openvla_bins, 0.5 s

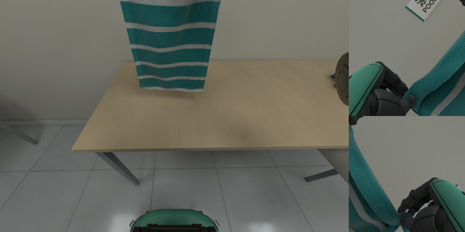R 97 -388 214, 0 2 100, -42 -91 2, 0, tips 14 45 122, 24 57 126, 3 61 127, -13 50 122, -27 52 109. L -135 -388 214, 0 2 100, -37 93 -2, 0, tips 20 -48 120, 15 -62 126, 3 -55 124, -12 -52 122, -28 -54 109. Base. Head 0 35. Camera 1196, 0 -66 -75

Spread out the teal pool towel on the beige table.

128 128 129 128 128 128 0 128 128 128 128 128 128 128 128 128 128 128 128 128 128 128 128 128 128 128 128 128 0 128 128 128 128 128 128 128 128 128 128 128 128 128 128 128 128 128 128 128 128
